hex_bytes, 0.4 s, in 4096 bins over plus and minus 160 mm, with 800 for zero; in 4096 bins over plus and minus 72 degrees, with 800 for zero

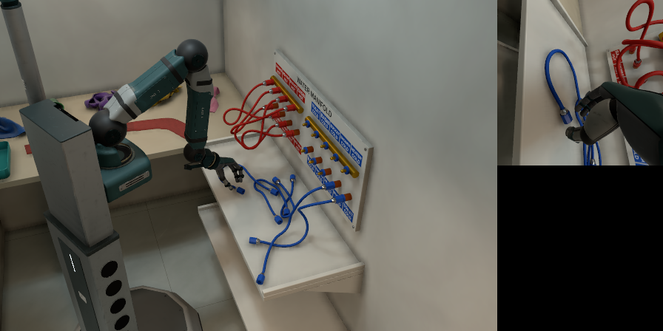R -58 1210 1533, 41 89 -20, 54 -5 84, 34, tips 15 22 124, 21 71 126, 4 72 125. Base. Camera 2046, 0 59 81, 100 0 0

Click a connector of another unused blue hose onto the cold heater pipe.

8738AC96D82C864856E168048717E58007B07E98067C07E2800800800
